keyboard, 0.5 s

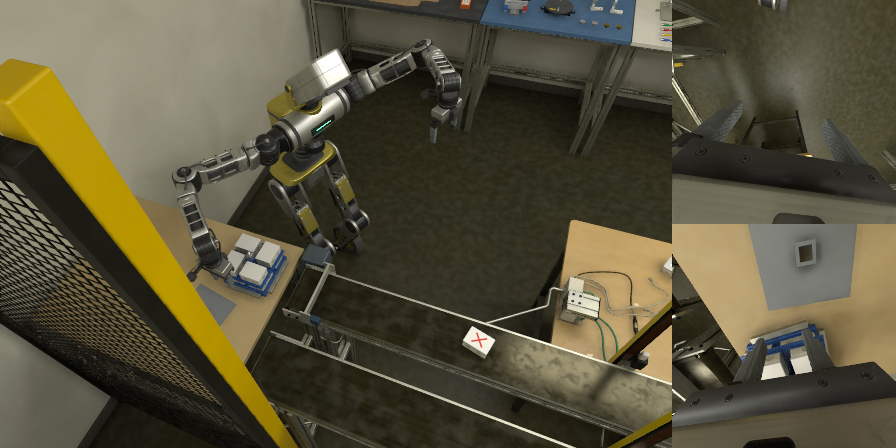R -489 1364 805, 1 100 1, -88 0 48, 50. L 296 1199 1294, 0 100 0, 71 0 70, 110. Base. Camera 1456, -6 80 60, 100 8 0

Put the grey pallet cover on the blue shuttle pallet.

R> a87 f48 s46 e4
